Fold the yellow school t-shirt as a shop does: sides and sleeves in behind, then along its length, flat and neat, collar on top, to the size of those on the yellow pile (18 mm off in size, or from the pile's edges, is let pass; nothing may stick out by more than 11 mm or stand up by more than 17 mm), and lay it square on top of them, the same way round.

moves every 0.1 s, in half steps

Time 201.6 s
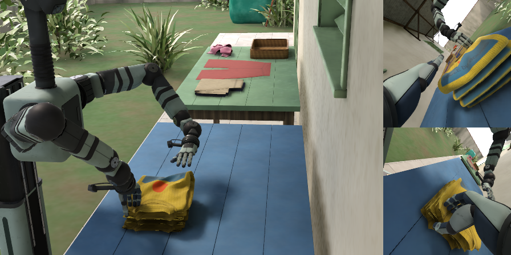C520 R448695598501600505515495599044t512511604i518567606m503568605r490568602e413599532 L490692651494584447509554584025t547413563i523379581m503371586r485379582e458623736

hold
hold
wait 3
Ri499500499 L498498499
L499498497
hold
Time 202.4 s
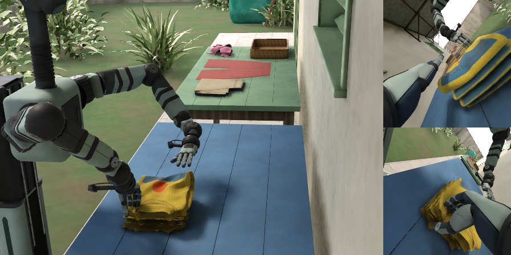C520 R448695598501600505515495599044t512511604i517568605m503568605r490568602e413599532 L490693651494584446510554583025t547413563i523379581m503371586r485379582e458623736

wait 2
L499500497
Ri501500500 L498504493502502501500
Ri501500501 L499506489
L497506489
L497508489503500499500
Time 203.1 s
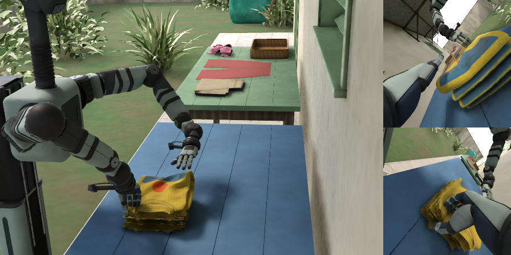C520 R448695598501600505515495599044t512511604i518568605m503568605r490568602e413599532 L490694649493584447510554584025t547413563i523379581m503371586r485379582e459624734

L498508487
L500510487503502499500
L500514487
L499516489
L498516493502500501500
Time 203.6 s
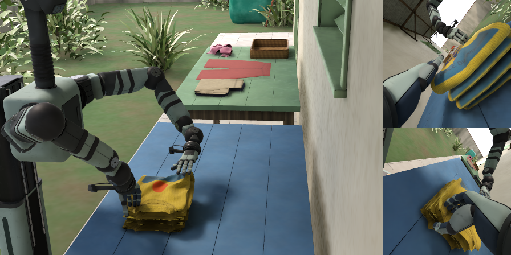C520 R448695598501600505515495599044t512511604i518568605m503568605r490568602e413599532 L490697646493585448512552585025t547413563i523379581m503371586r485379582e461625730

L499516497
L500518500e501520496
L499520502
L501522504
L501520504
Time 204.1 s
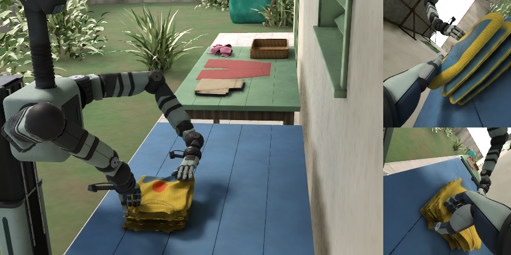C520 R448695598501600505515495599044t512511604i518568606m503568605r490568602e413599532 L491703646493586449511551585025t547413563i523379581m503371586r485379582e462629729

L499520504
L499518504
L499518504
L501516504
L500514506
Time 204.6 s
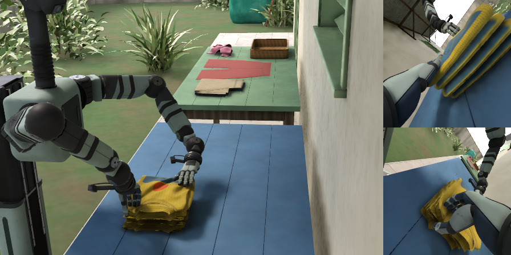C520 R448695598501600505515495599044t512511604i518568606m503568605r490568602e413599532 L491708646493586449512551585025t547413563i523379581m503371586r485379582e462633728

L500512506
L500512506
L499510504
L499508504
Li499501501m501500500
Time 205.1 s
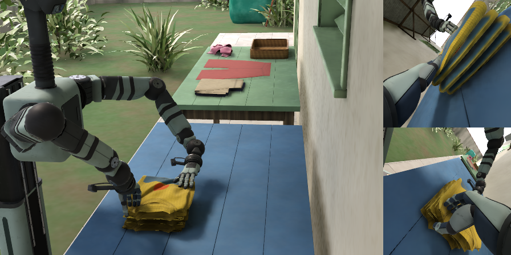C520 R448695598501600505515495599044t512511604i518568606m503568605r490568602e413599532 L491710647493586449512552585025t547412562i523379580m503371585r485379581e462635727

Lr500500501
Rm500500501
Lt499500501i500502502
Ri500500499 Lm500501501
hold
L499504502t501501501
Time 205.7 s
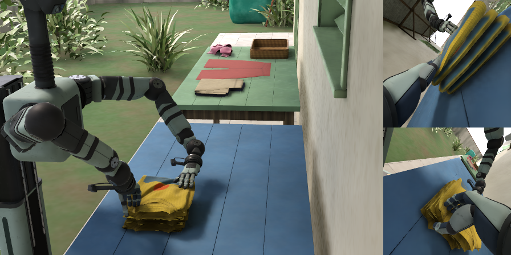C520 R448695598501600505515495599044t512511604i518568605m503567606r490568602e413599532 L491710647493586449512552585024t547412562i523379581m504371586r485378582e462635727

Rm500500499 Lr499501501
hold
Lt500501502i499501502
Ri500500501 Lt499501502
L499500504
L499494504i500501501
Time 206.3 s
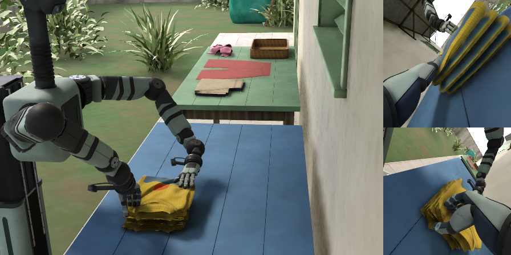C520 R448695598501600505515495599044t512511604i518568605m503568605r490568602e413599532 L491710648493586449512552585025t546413563i522379581m504371586r485379582e462635727

L497488501i500502501r501500500
Rm500500501 L497482501
L497476501
L497472501i500499499
L496470501t500499499
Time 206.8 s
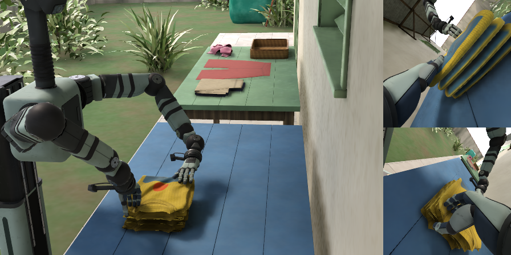C520 R448695598501600505515495599044t512511604i518568605m503567606r490568602e413599532 L491705648493586449511551585025t546413564i522380582m504372586r485379582e461631729

Rm500501500 L497470501
L497474501
L497476501
L496480499t501500500
L496484499
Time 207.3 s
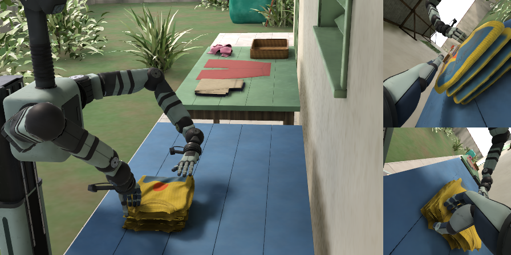C520 R448695598501600505515495599044t512511604i518568605m504568605r490568602e413599532 L491699648493586449511551585024t547413563i522380581m504372586r485379582e461626731

L497490501
hold
Lt499499500
hold
hold
L490498497
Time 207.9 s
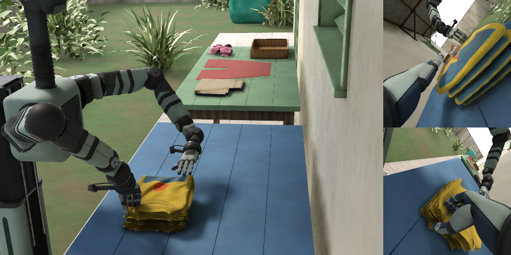C520 R448695598501600505515495599044t512511604i518568605m504568605r490568602e413599532 L491698648493586449511551585024t547413563i522380581m504372586r485379582e460625731

L482498497503500499500
L475500494
L469500492503500499500
L464502493504500499500
L461502492504500499500
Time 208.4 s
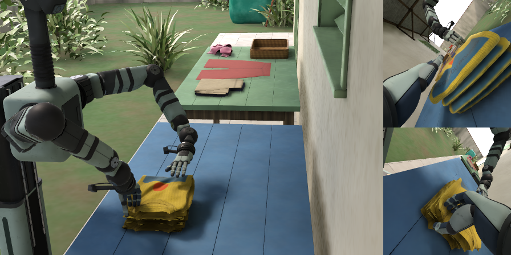C520 R448695598501600505515495599044t512511604i518568605m504568605r490568602e413599532 L484698646494587451512549586024t546413562i522380581m504372586r485379582e460623732

L461504490504500499500e496496505
Ri499500499 L465506491504500499500
L468508494504500499500
L474510496
L482512497502500501500
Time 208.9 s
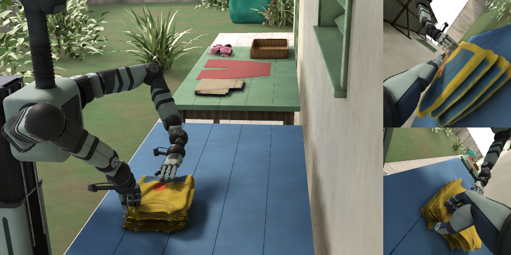C520 R448695598501600505515495599044t512511604i517568605m504568605r490568602e413599532 L476700644494589455512546588024t546413562i522380581m504372586r485379582e459622733

Ri500499500 L490514497
Ri501499501m499501500 L494518498
L497522501
L499524502
L500526500
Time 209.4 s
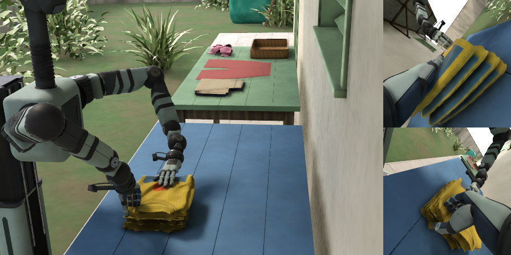C520 R448695598501600505515495599044t512511604i518567605m503568605r490568602e413599532 L475705644494589455512545588024t546413562i522380581m504372586r485379582e460625731

L498524499
L498518499
L499512502
L499506502r499501501
Rm501500500
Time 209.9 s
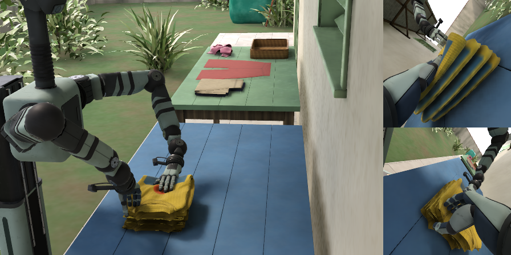C520 R448695598501600505515495599044t512511604i518567605m503568605r490568602e413599532 L475709644494589454512546588024t546412562i522380581m504372586r486377581e461628730

hold
Ri501500500 Lt500501501
Lm500499500r499502502
hold
L499498502t501501502
Ri499500500 L499492502r499502503
Rm499500501 L497488501
L497484501
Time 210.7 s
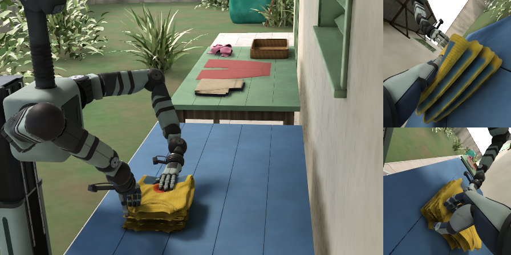C520 R448695598501600505515495599044t512511604i518567605m504568605r490568602e413599532 L475708644494589455512546588025t547413563i522380581m504371585r485378582e461627730

L497480501
L497478501
L496478501t500499499r500500499
Rm500501500 L496478501r501499498
L493480502t501500499
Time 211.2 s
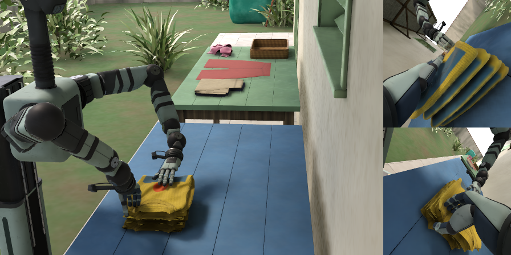C520 R448695598501600505515495599044t512511604i517567605m503567606r490568602e413599532 L474703644494589455512546588025t547413563i522380581m504371586r484380584e460623732

L489482503t499499500
L478486504
Ri501501500 L471488506
L467492504
L467498504
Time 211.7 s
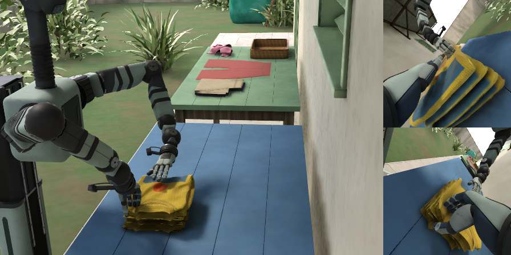C520 R448695598501600505515495599044t512511604i518568605m503568605r490568602e413599532 L469699645494589455512546588025t546413563i522380581m504371586r485378582e458620735

L467504506
L467508506
L471510506e494514511
L478514504e499514504
Ri500500499 L486516504e503512497
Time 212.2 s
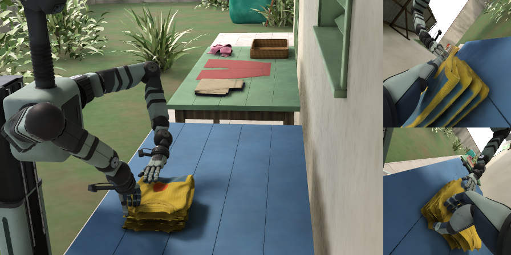C520 R448695598501600505515495599044t512511604i518568605m503568605r490568602e413599532 L462702646494589455512546588025t546413563i522380581m504371586r485378582e457621737

L491518501e504512495
Rm500501499 L496518501e504514495
Ri499500500 L496518501e506518495
L496518501
L497518501
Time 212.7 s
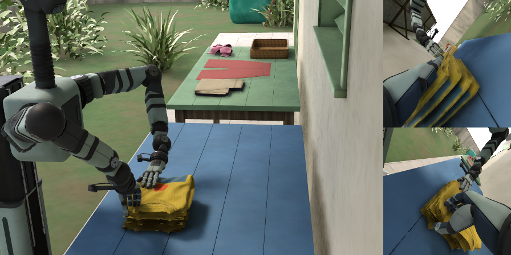C520 R448695598501600505515495599045t512511604i517568605m503568604r490568602e413599532 L460707646494589455512546588025t546413563i522380581m504371586r485378582e458625736

Ri500499501m500500501 L498516499
L498514499
L498510499
Lt501500500
Li501500501m500500499r500500501
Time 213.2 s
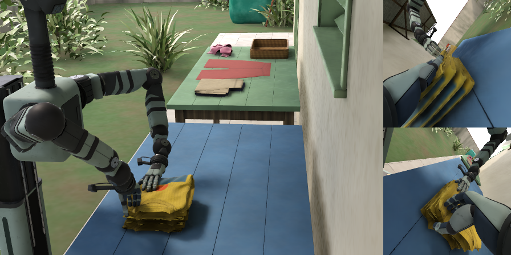C520 R448695598501600505515495599044t512511604i517567605m503568605r490568602e413599532 L460710646494589454512546588025t546413562i522379581m504370585r485378581e458627735

hold
Lt501501500m500501500
Rm501500501 Li500501501m500501501
Li501500500r499500500
Lt500500501i500500499m500501502
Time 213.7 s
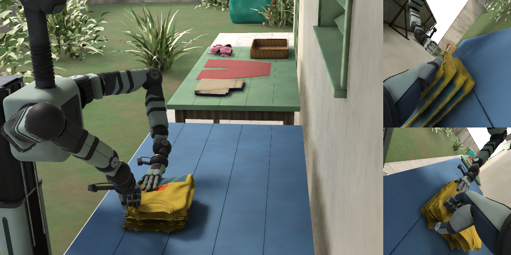C520 R448695598501600505515495599044t512511604i517567605m504567606r490568602e413599532 L460710646494589454512546588025t547413562i523379581m504371584r485377581e458627735

Rm500501500
L497500501m500502502
Ri501500500 L497494501i500499498r500501500
L497488501i500499498
L497480501i500499498
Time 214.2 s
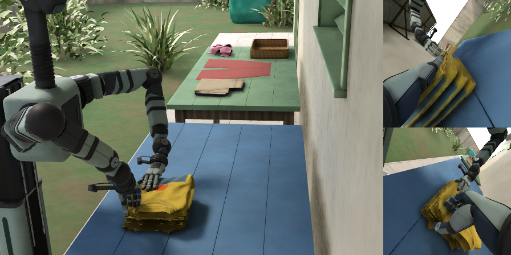C520 R448695598501600505515495599044t512511604i518568606m504568605r490568602e413599532 L460708646494589455512546588024t547413563i522380582m504372586r485378582e458626736

Rm499501500 L498476499i500499497m500499500r501500499
L498474499i500499498
L498472499m500499499
Ri499500500 L504472499t500500499
L511474499m500499498
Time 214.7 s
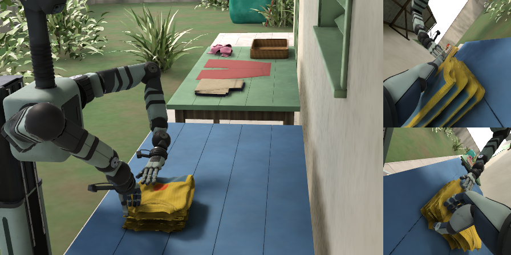C520 R448695598501600505515495599044t512511604i518568605m503568605r490568602e413599532 L461702646494589455512545588024t547413563i522381584m504372587r486380585e457621737

L518476497m500499498
L524476497m500498497r499498497
L529478494
L533482494
L533486496
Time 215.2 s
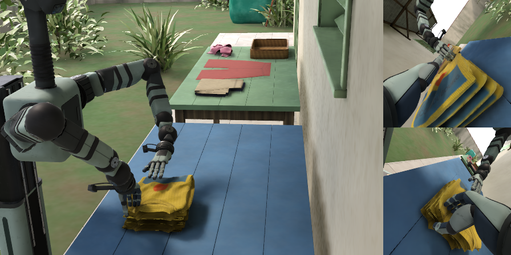C520 R448695598501600505515495599044t512511604i517568605m503568605r490568602e413599532 L466697645494589455512546588023t547413562i522381584m504373589r485381585e457618736

L531490495
L526492496
L520494496
Rm501500500 L511498499
Ri501500499
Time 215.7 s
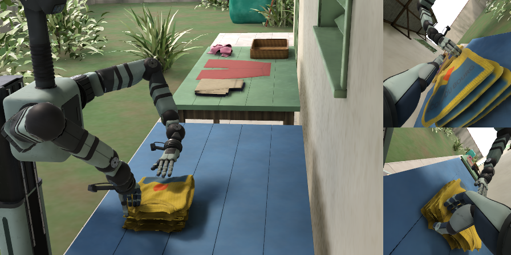C520 R448695598501600505515495599044t512511604i517568605m503568605r490568602e413599532 L474695644494589455512546588023t547413562i522381584m504373589r485381585e458617734

hold
hold
hold
R498498499
R497496497m499501500
R497496497i499500501
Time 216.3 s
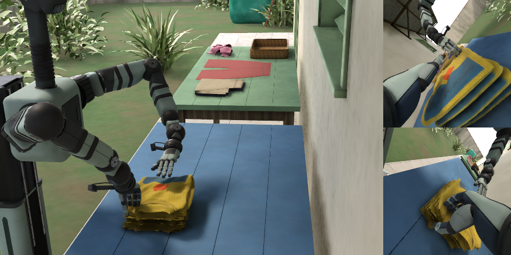C520 R448695597501600505515495599045t512511604i518568604m504568605r490568602e413599532 L474695644494589455512546588023t547413562i522381583m504373589r485381585e458617734

R497496495i499499501
R496496492
R497498491m500499500
R495500490
R495500490
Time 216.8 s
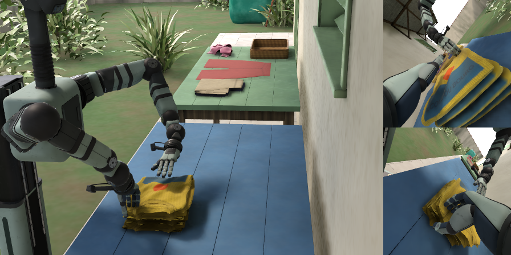C520 R447694595501600505515495599044t512511604i517568605m503568605r490568602e411599531 L474695644494589455512546588023t547413562i522381583m504373588r485381585e458617734

R495498490
R497500491
R498502493
R497504495
R497504497
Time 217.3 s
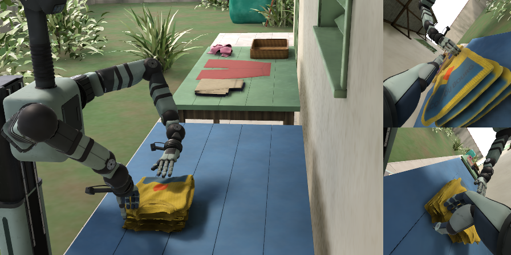C520 R447695593501600505515495599044t512511604i517567605m503568605r490568602e409599530 L474695644494589455512546588023t547413562i522381583m504373588r485380585e458617734

R497504497
Ri501500500
R498502499
hold
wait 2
R498494499 L499494497503500499500
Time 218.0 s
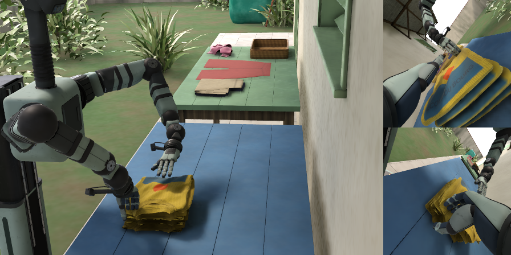C520 R447695593501600505515495599044t512511604i518568605m503568605r490568602e409599530 L474695644494589455512545588024t547413562i522380583m504373588r485380584e458617734

R498490499 L500488494506500500500
R497486501 L500482492509498499500r500498497
R497482501 L503482490509498499500
R497478501i499500500 L502478488511496499500
R497476501 L504476489513496500500
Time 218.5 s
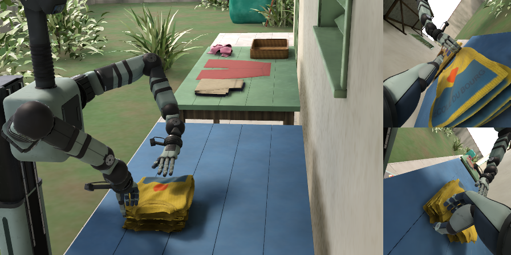C520 R447691593501600505515495599044t512511604i518568605m503568605r490568602e407597530 L475690641495593463510538592024t547413562i522380582m504373588r485380585e459612732

R497474501 L502472486513496498500
R498474499 L503470484513496498500e499468483
R498472499 L503468484515496498500e500468479
R497470497500502500500e480492496 L505468483517496499500
R495468496500504500500e477494495 L505466483517496499500i500499498
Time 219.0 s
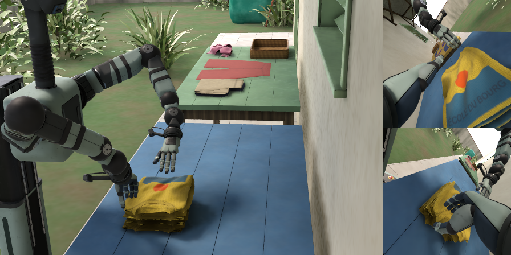C520 R447685592501600505516495599044t512511604i517568605m503568605r490568602e403594529 L477684638497597474508526596024t547413562i522380582m504373588r485380585e459602726

R494470494499504502500e477492495 L503466482517496499500
R495470490497504501500 L504464480517494499500
R495470490498506499500 L506466481519494500500
R493472487498508499500 L505468483517496499500m500498497
R492472487497508501500 L503468482517496499500
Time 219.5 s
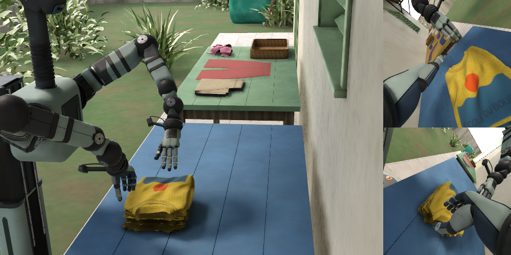C520 R446677590501600504521496598044t512511604i517568605m503568605r490568602e395592528 L479675633498599490503510599024t547413562i522381583m504373588r485380585e457591717

R492472485497508501500 L503470484517496499500
R494474486497508501500 L505470485515496498500
R493476487496508501500 L504472487513496498500m500498497
R491480489496508501500 L504474489513496498500
R491482489498506499500 L501478490511496499500
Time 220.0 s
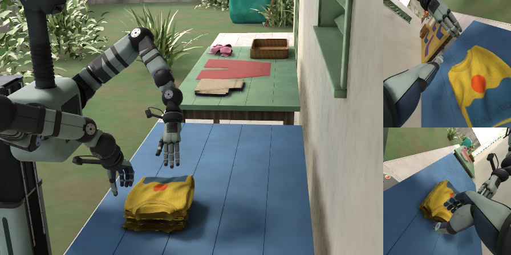C520 R444670585500600501529499596044t512511604i517568605m503568605r490568602e387591527 L480667629500600505499495600023t547413562i522381583m504373589r485380585e455583708

R493484489498506499500 L500480492509498499500
R495486490497506501500e485510495 L502484494509498499500
R496488492e490514493 L502488494506498500500
R497492497500502500500 L501492498
hold
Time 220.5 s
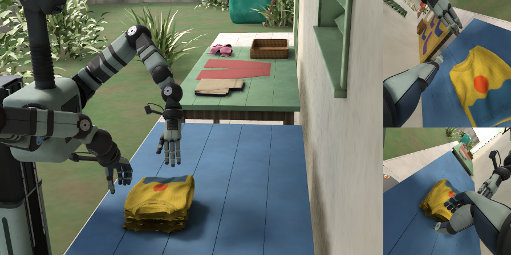C520 R443668583500600500532500595044t512511604i517568605m503568605r490568602e382594525 L481664627500599510498490599023t547413562i522381583m504373589r485380584e453580703

hold
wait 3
L497500503
hold
hold
hold
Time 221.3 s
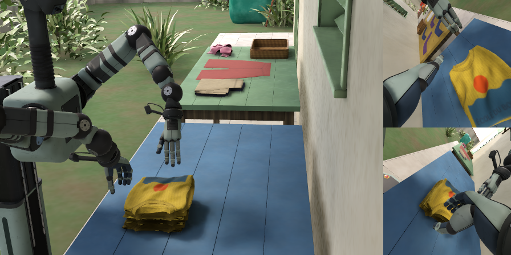C520 R443668583500600500532500595044t512511604i517568605m503568605r490568602e382594525 L481664628500599510498490599023t547413562i522381583m504373589r485380584e453580703

L501502511498498499500
L504506520496498499500
L506510529494496500500
L506512533492496500500i500499499
L508516536490496499500
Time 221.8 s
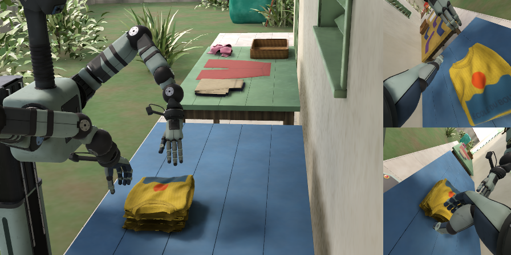C520 R443668583500600500532500595044t512511604i517568605m503568605r490568602e382594525 L482666632500600506495494600024t547413562i522380583m504373589r485380584e453582709

L508518536490494499500i500499498
L509522538487492500500i500498498
L508524540485494500500r500498497
L510526543486492498500i500499498
L510530543486492498500i500499498
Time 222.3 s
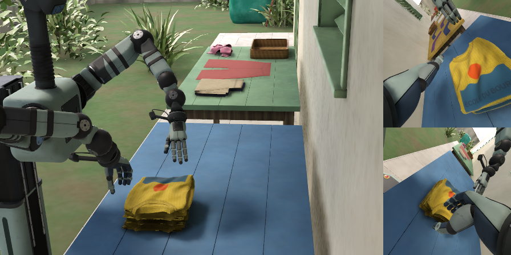C520 R443668583500600500532500595044t512511604i517568605m503568605r490568602e382594525 L485672642501600495489505599024t547413562i522379582m504373588r485380584e454588722

L508534542486492498500
L506536540484492497500i500499499r500498498e500548552
L506536535484490497500i501498498
L504540533484490497500r500498497
L503542530484490497500i500498498
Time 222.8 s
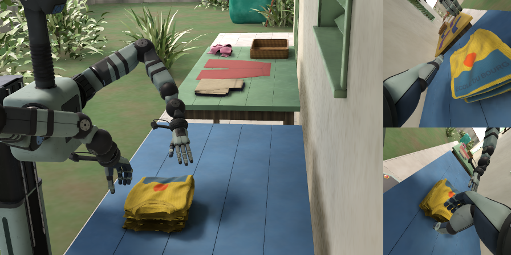C520 R443668583500600500532500595044t512511604i517568605m503568605r490568602e382594525 L487682651504598481481519596024t547413562i523379582m504373588r485378582e453599735

L502542526484490497500i500499498r500498498
L502542521484490497500r500499499
L501542517485490495500r500498498
L500544513485490495500i500499499r500498498
L497544510483490495500
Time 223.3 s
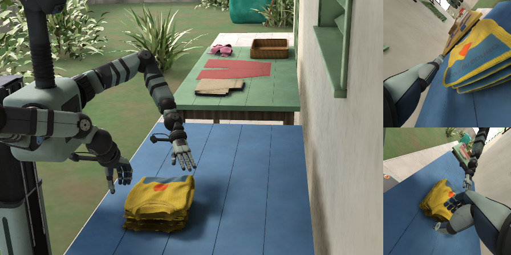C520 R443668583500600500532500595044t512511604i517568605m503568605r490568602e382594525 L488692655509595469474532591024t547413562i522380583m504373588r485378582e452612742

L495544509487492496500
L496542507490494497500i500498498
L498538506494496498500
L499536504
L497530501
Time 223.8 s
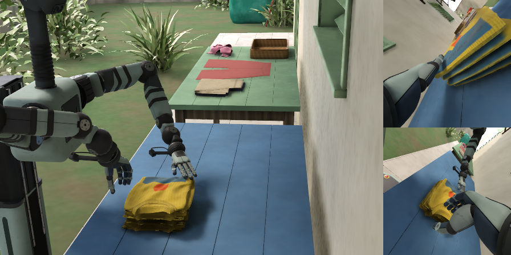C520 R443668583500600500532500595044t512511604i517568605m503568605r490568602e382594525 L488705657513591462470541586025t547413562i522379581m504373588r485378582e453622742

L497526501
L499522502
L500518500m500498497
L500512500
L499506502m500498497
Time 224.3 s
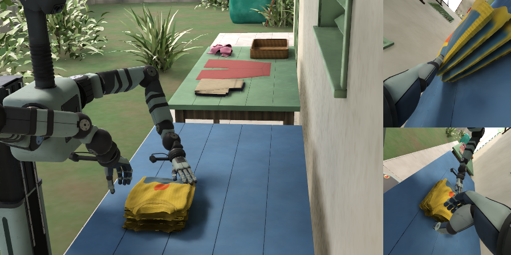C520 R443668583500600500532500595044t512511604i517568605m503568605r490568602e382594525 L488710657513591461470541586026t547413562i522378580m504371586r485378581e455626741

Lt499500501
Lm500498497
Lm500498496
Li500500499m500498496
Li500501499m500499496
Lm500499496
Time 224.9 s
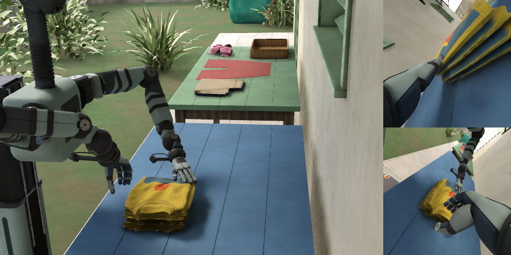C520 R443668583500600500532500595044t512511604i517568605m503568605r490568602e382594525 L488710657514591461470542586027t547413562i523378580m504369584r485378581e455626741

Lm500499496
Li500503502m500501500
Li500504503m500502504
Li500505505
Lm500500502
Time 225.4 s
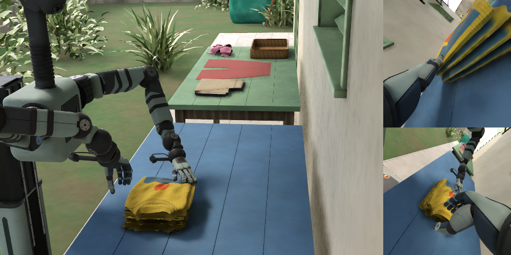C520 R443668583500600500532500595044t512511604i517568605m503568605r490568602e382594525 L488710657513591461470541586025t547413562i523380579m504370583r485378581e455626740

Li500503504m500501502
Lm500502502
Lt499500500i500503504m500502503
Lt498500500i500504505
L497498501i500504506m500502502
L497492501t497499500m500501501
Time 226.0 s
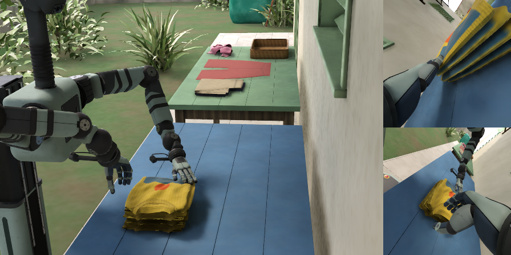C520 R443668583500600500532500595044t512511604i517568605m503568605r490568602e382594525 L488709657513591461470542586024t546413562i522381582m504371586r485378581e455626741

L499486502t497499500i500503504m500502501
L499482502t498499501i500501502
L497480501t502500500i500499500m500500499
L496476501i500499499e493488508
L497476501t503501500i500498498e493492508
